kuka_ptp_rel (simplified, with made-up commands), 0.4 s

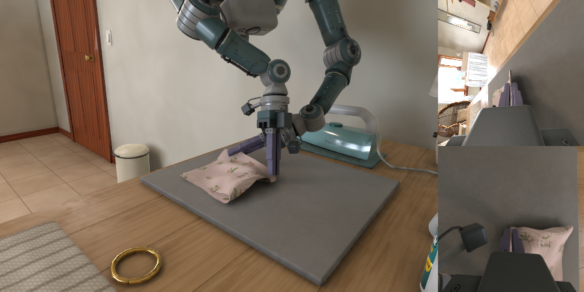R joints 56 -16 -119 59 -134 62 -118, 305 73 41, 34 -1 -94, 58 -78 22, 4. L joints 13 29 -65 69 -60 41 -5, 191 -14 37, -6 -88 -47, -34 46 -82, 2. Torso joints 689. Camera 922 -82 318, -94 4 -33, 3 100 2

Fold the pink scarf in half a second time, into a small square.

R: PTP_REL {A1 -0.79, A2 -0.51, A3 1.60, A4 -1.33, A5 1.57, A6 -4.96, A7 -2.49}
R: GRIP(5.4)
L: PTP_REL {A1 0.89, A2 5.94, A3 -3.74, A4 7.62, A5 -3.56, A6 -4.90, A7 10.30}
L: GRIP(2.0)
